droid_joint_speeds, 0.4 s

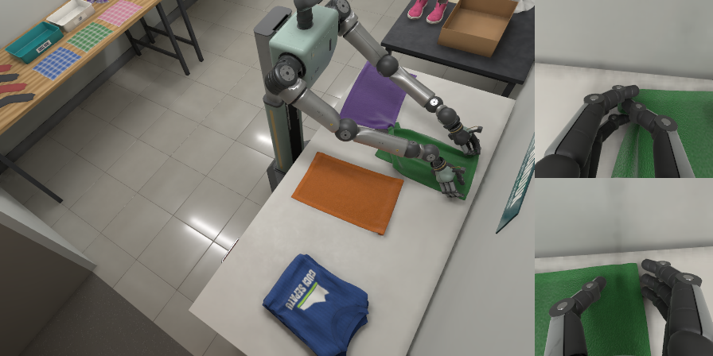R joints 51 -2 -31 34 -2 -39 123, 864 -101 837, 72 1 -69, 1 -100 -1, 51, tips 0 -35 145, 23 34 147, 0 33 147, -23 33 147. L joints 50 2 -35 39 -5 -40 129, 860 121 836, 72 0 -69, 1 -100 1, 0, tips 0 6 142, 23 11 141, 0 -12 149, -23 6 142. Torso joints 764. Base. Camera 743 -1101 2266, -39 38 -84, 83 54 -14

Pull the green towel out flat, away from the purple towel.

[-0.03, 0.05, 0.05, 0.10, -0.06, -0.07, -0.01, 0.60, 0.000, 0.000, 0.000, 0.000, -0.003, 0.000, 0.000, 0.000, 0.000, 0.000, 0.000, 0.000, 0.00, 0.00, 0.00, 0.00, 0.00, 0.00, 0.00, 1.00, 0.000, 0.000, 0.000, 0.000, 0.000, 0.000, 0.000, 0.000, 0.000, 0.000, 0.000, 0.000, 0.000, 0.000, 0.000, 0.000]
